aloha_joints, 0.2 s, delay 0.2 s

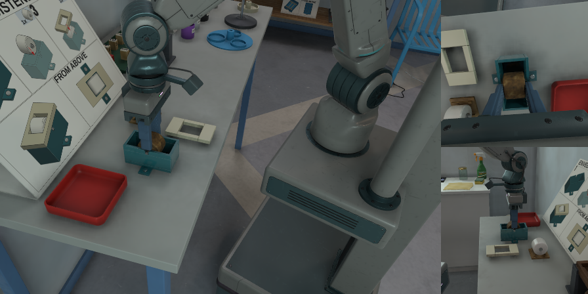R joints -61 23 -14 103 7 54 28, 369 374 63, 0 -1 -100, -29 96 0, 35. Torso joints 378. Camera 10 794 515, 33 -68 -65, -86 -50 9
[-1.069, 0.410, -0.238, 1.806, 0.115, 0.947, 0.491, 0.32, 0.378]

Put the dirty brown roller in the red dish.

[-1.071, 0.385, -0.240, 1.779, 0.105, 0.998, 0.500, 0.23, 0.378]
